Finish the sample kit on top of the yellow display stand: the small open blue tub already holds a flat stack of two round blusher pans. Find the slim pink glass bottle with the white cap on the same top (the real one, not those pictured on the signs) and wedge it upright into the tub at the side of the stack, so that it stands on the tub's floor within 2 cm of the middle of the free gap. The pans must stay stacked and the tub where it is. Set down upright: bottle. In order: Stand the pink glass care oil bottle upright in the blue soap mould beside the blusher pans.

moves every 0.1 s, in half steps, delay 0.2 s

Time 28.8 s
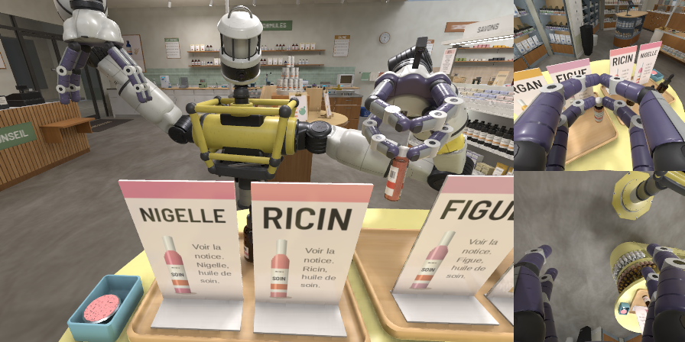C522 R378520458500600500600500510202t529383735i529616735m471616735r471384735e320479551 L566528357458537417411500545000t529511731i529490730m471482734r471517733e671588446

L444442501498496500500t500506502
L432440500500496500500t500495498i500507497m500513495r500487495
L420440496500494500500t500485494i500521491m500524490r500476490
L408444492498494500500t500481492i500526488m500529486r500471486
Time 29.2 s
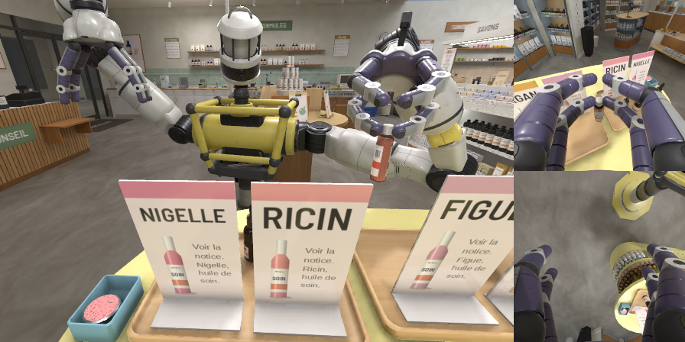C522 R378520458500600500600500510202t529383735i529616735m471616735r471384735e320479551 L554515358460538416410500543009t529517733i529483732m471481734r471518734e657579430

L398452490498492500500t500487495i500518492r500472487
L396464485498492502500t500493497i500511496m500522491r500479491e409440446
L392474483496492502500t500500499i500502499m500514494r500487494e427440462
L392484479496492502500t500505501i500494502m500506498r500495498e427444468
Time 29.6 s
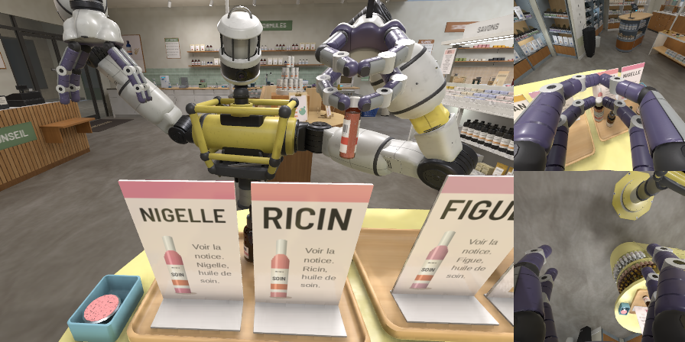C522 R378520458500600500600500510202t529383735i529616735m471616735r471384735e320479551 L537506356465539415408500538000t529510731i529491730m471482733r471517733e636565416

L393494477496492502500t500508503i500490504m500502500r500499500e425454470
L393506475498492502500i500491503e431456476
L391514473498492502500t500497499i500504498m500512496r500489496e440450485
L393522473498492502500t500486494i500519492m500523490r500477490e432464482
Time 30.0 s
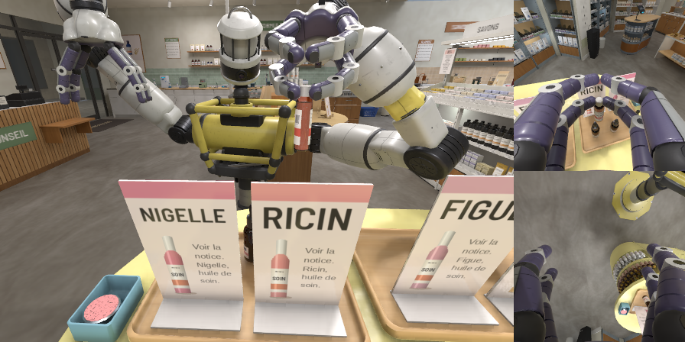C522 R378520458500600500600500510202t529383735i529616735m471616735r471384735e320479551 L514503352471538412405500531008t529517733i529484733m471481734r471519734e619552409

L395528471498492502500t500481492i500526488m500529486r500471486e436464486
L399538468498492502500t500487494i500519491e438466490
L403540470498492500500t500493497i500510495m500522490r500478490e444462495
L405548470498494500500t500499499i500502499m500514494r500486494e436474492
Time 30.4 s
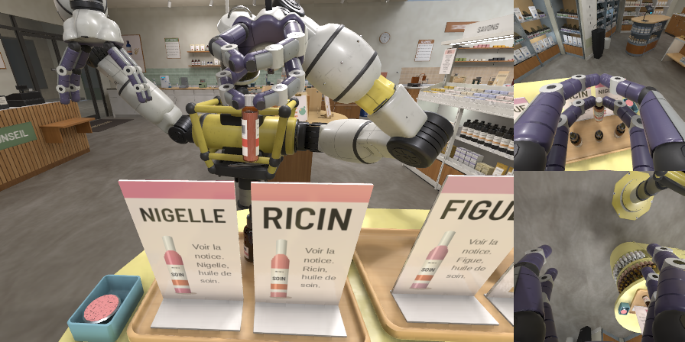C522 R378521458500600500600500510202t529383735i529616735m471616735r471384735e320479551 L492507346479538410403500523000t529511730i529491729m471483734r471517733e603542407

L405552470498492502500t500505502i500494503m500506498r500494499e432480492
L409560468500492502500t500508503i500490504m500501500r500499500e434478496
L411562468500492502500m500502499e428484496
L415566470500492502500t500497498i500504498m500511495r500488495e430484498
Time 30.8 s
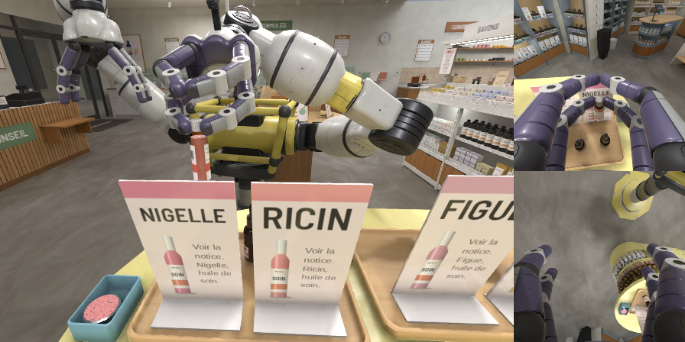C522 R378521458500600500600500510202t529383735i529616735m471616735r471384735e320479551 L472517339487537408401501514001t529514732i529488731m471482734r471518734e587535406

L417572470500492502500t500486494i500519492m500523490r500477490e430488500
L423574470498492502500t500481492i500526488m500529486r500471486e432482504
L429578472500492500500t500487495i500519491e432496502
L441572475500494500500t500493497i500511495m500522490r500478490e436512498
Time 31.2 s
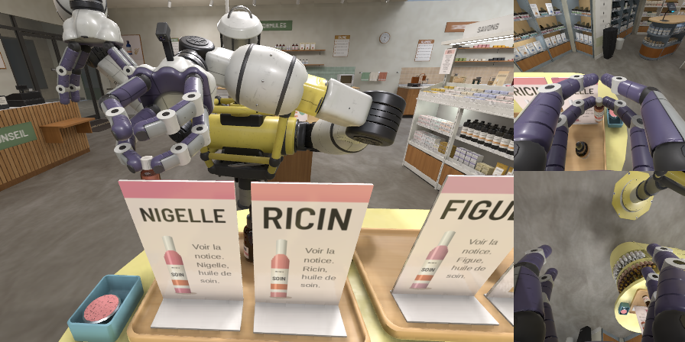C522 R378520458500600500600500510202t529383735i529616735m471616735r471384735e320479551 L454530333496537407400500505000t529511730i529490730m471482733r471517733e569530407

L449570479502494502500t500499500i500503499m500514495r500486495e446506503
L460560481502496502500t500505502i500494502m500506498r500495498e460494507
L470546487502498502500t500508503i500490504m500501500r500499500e470500503
L482534492502498502500t500507502i500491503
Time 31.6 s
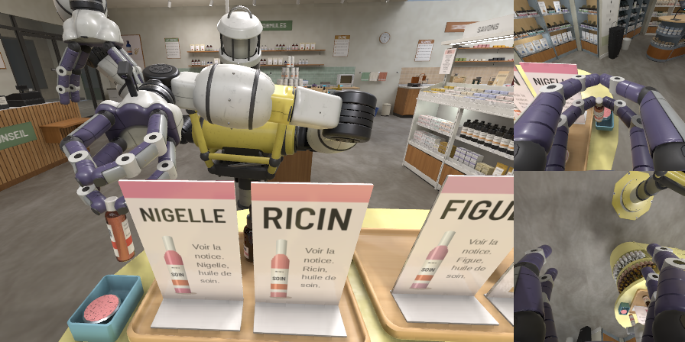C522 R378521458500600500600500510202t529383735i529616735m471616735r471384735e320479551 L442545328503536407400501497000t529512731i529490730m471482734r471518734e556530408

L490526494t500497498i500504498m500511495r500488495
L496516496t500486494i500520491m500523490r500477490
L498508500t500482492i500526488m500529486r500471486
Li500518492m500528487r500472487
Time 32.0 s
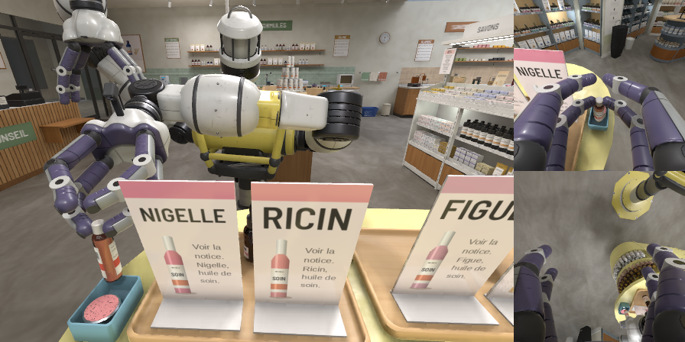C522 R378521458500600500600500510202t529383735i529616735m471616735r471384735e320479551 L439551326505537407400500495000t529512730i529489730m471482733r471518733e552531408

Lt500493497i500511495m500522491r500478491
L500500498500500500500t500499500i500502499m500514495r500486495
Lt500505502i500494502m500506498r500495498
Lt500508503i500490504m500501500r500499500
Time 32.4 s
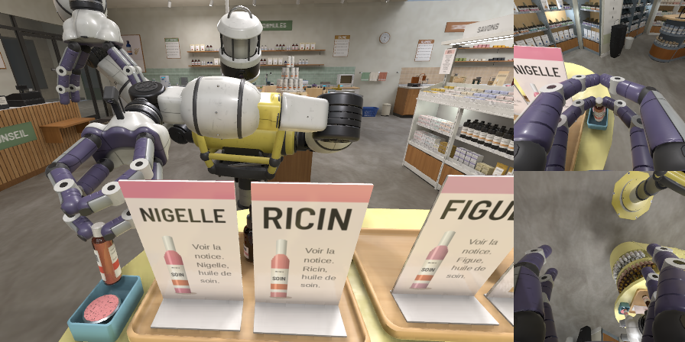C522 R378521458500600500600500510202t529383735i529616735m471616735r471384735e320479551 L439551326504537407400500495000t529511730i529491730m471482733r471518733e552531408

hold
Lt500495498i500506498m500514495r500486495
Lt500484494i500521491m500525489r500475489
Lt500482492i500525488m500529486r500471486
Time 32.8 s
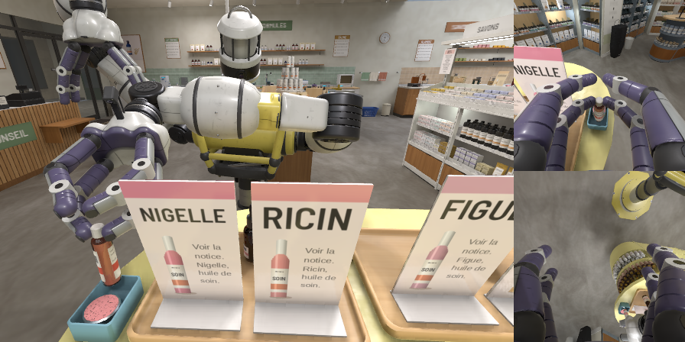C522 R378520458500600500600500510202t529383735i529616735m471616735r471384735e320479551 L439551326504537407400500495002t529514732i529487731m471482734r471518734e552531408

Li500518491
Lt500495497i500509495m500520491r500480491
Lt500501500i500501499m500512495r500488495
Lt500507502i500492503m500504499r500496499
Lt500508503i500490504m500501500r500499500
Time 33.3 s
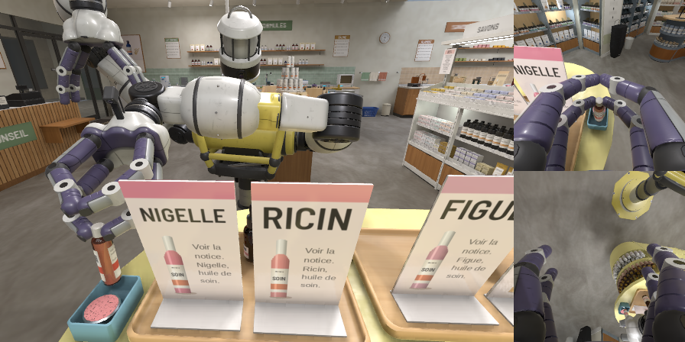C522 R378520458500600500600500510202t529383735i529616735m471616735r471384735e320479551 L439551326504537407400500495000t529512731i529490730m471482734r471518734e552532408

L502502500502500500500
L504504500504500498500t500495498i500507497m500513495r500487495
Lt500485494i500521491m500524489r500476489
L502504498502500500500t500481492i500526488m500529486r500471486
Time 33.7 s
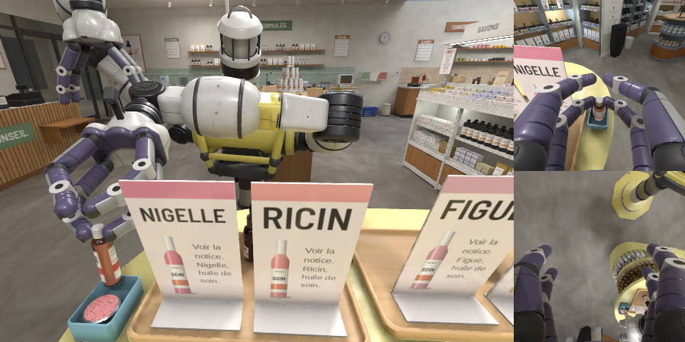C522 R378520458500600500600500510202t529383735i529616735m471616735r471384735e320479551 L439552326504538408400501495009t529518733i529483733m471482734r471519734e552532408

L502508500t500488495i500518492
L502512500t500494497i500509496m500521491r500479491
L500512500t500500499i500501500m500513495r500487495
L500510500t500506502i500493503m500505499r500495499
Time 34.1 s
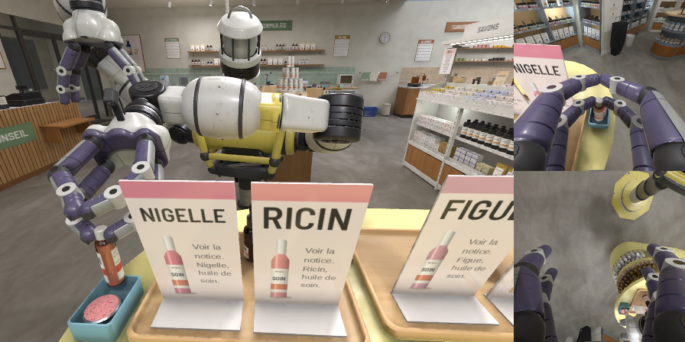C522 R378520458500600500600500510202t529383735i529616735m471616735r471384735e320479551 L439554326504539408400501496000t529511730i529491729m471483733r471517733e553532407

L500510500t500508503i500489504m500501500r500499500
L500510500i500491503m500502499
L500512500t500495499i500506498m500513495r500487495
L500510500t500484494i500521491m500524489r500476489
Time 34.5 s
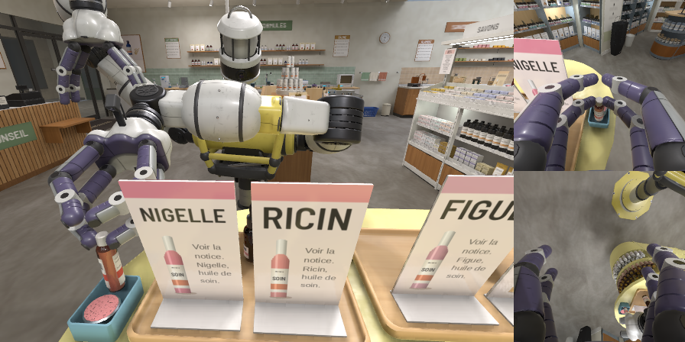C522 R378520458500600500600500510202t529383735i529616735m471616735r471384735e320479551 L439556326504539408400501495012t529519733i529482733m471481734r471519734e553533407

L500510500t500481492i500526488m500529486r500471486
L500510500t500488494i500518491
L500512500t500494497i500510495m500521491r500479491
L500512500t500500499i500501499m500513495r500487495
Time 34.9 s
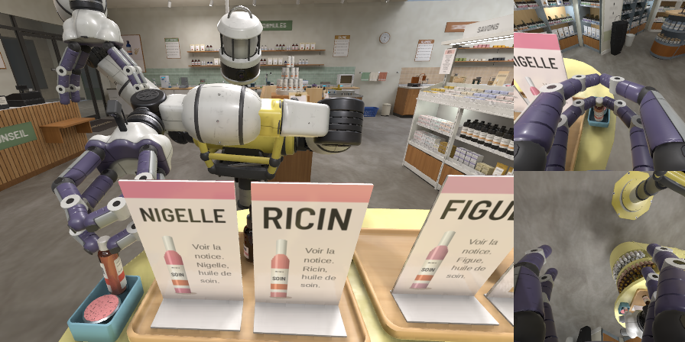C522 R378520458500600500600500510202t529383735i529616735m471616735r471384735e320479551 L439558326504539408400501496000t529511731i529491730m471483733r471517733e553534407

L500510500t500506502i500493503m500505499r500495499
L500510500t500508503i500490504m500501500r500499500
L500512500
L500512500t500495498i500506497m500513494r500487494
